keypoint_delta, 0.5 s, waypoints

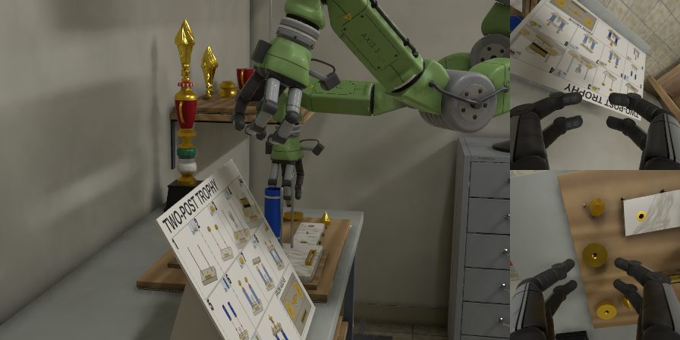R 79 435 1872, 0 100 0, -33 0 -94, 58, tips 18 -37 147, 18 36 147, -18 36 147, -18 -37 147. L -2 178 1140, -39 91 -13, 32 0 -95, 33, tips 19 25 131, 18 -25 131, -18 -24 130, -18 24 130. Base. Camera 1270, 0 19 98, 100 0 0

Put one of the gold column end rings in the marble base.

R500538499503500505499500497t500500500i500501500m500501500r500500500 L500500500498500504501500496t500500500i500501500m500500500r500501500 B500500500
